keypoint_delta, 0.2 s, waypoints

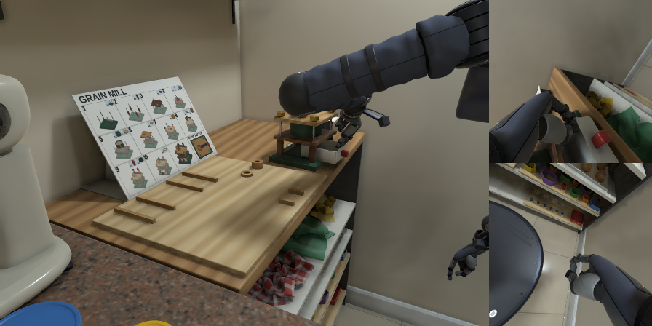R 780 821 1004, 24 93 -28, -60 37 71, 0, tips 32 78 95, 29 110 121, 5 40 64, -10 37 59, -22 37 54. L 312 354 1114, -41 88 24, -60 -6 -80, 0, tips 17 -40 124, 24 -52 126, 8 -51 124, -10 -43 56, -22 -42 51. Camera 1308, 0 35 94, 100 1 0

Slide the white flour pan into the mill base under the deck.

R500500500t501500500i500500500m500500500r500500500l500500500 L500500500498499497503499504t500505500i501494501m500496500r500500500l500500500
